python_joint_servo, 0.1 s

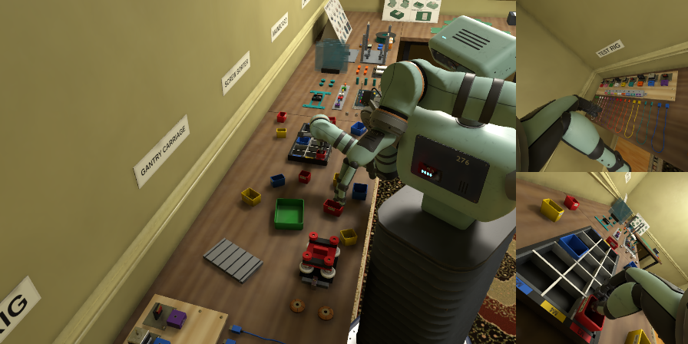R joints -21 1 80 117 35 -127 115, -118 -590 47, -1 -1 -100, -90 -43 2, 0, tips 13 34 104, 21 45 105, 5 46 105. L joints 140 43 -91 88 131 -97 103, 468 -10 514, 0 1 -100, -100 0 0, 81, tips 13 10 103, 18 -89 104, 3 -90 105. Torso joints 267. Base. Camera 974 327 985, -51 -63 -59, -76 65 -4
right.servo_j([-0.374, 0.013, 1.388, 2.051, 0.618, -2.221, 2.001])
right.gripper.move(0.000)
right.move_thumb(0.013, 0.034, 0.104)
right.move_index(0.021, 0.045, 0.105)
right.move_middle(0.005, 0.046, 0.105)
left.servo_j([2.443, 0.754, -1.584, 1.536, 2.286, -1.701, 1.801])
left.gripper.move(0.081)
left.move_thumb(0.013, 0.010, 0.103)
left.move_index(0.018, -0.089, 0.104)
left.move_middle(0.003, -0.090, 0.105)
torso.move(0.267)
base.move(0.000, 0.000, 0.000)

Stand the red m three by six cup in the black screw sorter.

right.servo_j([-0.379, 0.009, 1.376, 2.038, 0.603, -2.195, 2.000])
right.move_thumb(0.013, 0.033, 0.104)
right.move_index(0.021, 0.046, 0.105)
right.move_middle(0.005, 0.047, 0.105)
